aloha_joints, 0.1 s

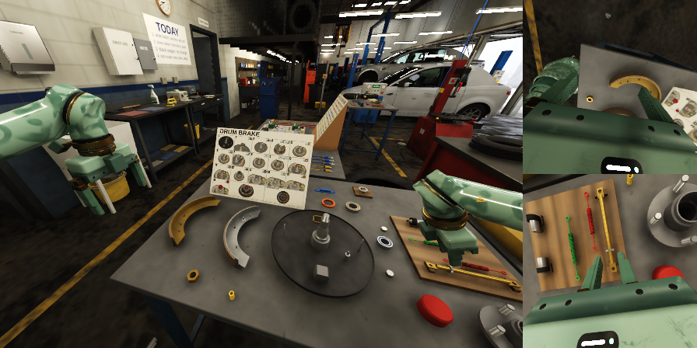R joints 106 43 -107 84 -146 119 91, 563 -374 940, 1 -48 -88, -100 -1 0, 28. L joints 124 78 -97 100 -131 133 -117, 435 461 1069, 0 0 -100, 100 -1 0, 110. Torso joints 284. Base. Head 14 31. Camera 176 22 1343, 83 21 -51, 25 -97 0
[2.159, 1.360, -1.696, 1.739, -2.283, 2.315, -2.038, 1.00, 1.852, 0.747, -1.875, 1.472, -2.548, 2.071, 1.585, 0.25, 0.284, 0.000, 0.000, 0.000, 0.251, 0.534]

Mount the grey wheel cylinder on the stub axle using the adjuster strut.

[2.159, 1.359, -1.696, 1.738, -2.283, 2.315, -2.037, 1.00, 1.791, 0.741, -1.858, 1.426, -2.546, 2.032, 1.620, 0.25, 0.284, 0.000, 0.000, 0.000, 0.251, 0.534]
